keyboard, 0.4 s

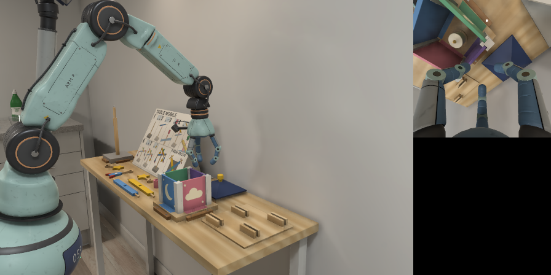R -20 314 1087, 4 100 1, 69 -3 73, 50, tips 0 -33 147, 29 17 147, -29 17 146. Base. Camera 462, 0 21 98, 100 2 0

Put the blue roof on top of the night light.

> d33 f20 w52 i2 q28 l7
